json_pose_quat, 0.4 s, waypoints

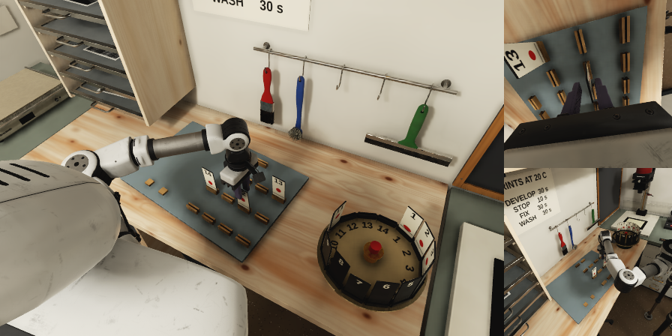R 648 -14 109, 0 0 -100, -95 31 0, 26. Base. Camera 119 -261 844, 63 25 -74, 31 -95 -5
{"arm": {"position": [0.648, -0.014, 0.109], "rotation": [0.000, 0.586, -0.810, -0.001], "gripper": 0.026}, "base": [0.000, 0.000, 0.000]}

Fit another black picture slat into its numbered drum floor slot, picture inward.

{"arm": {"gripper": 0.000}}
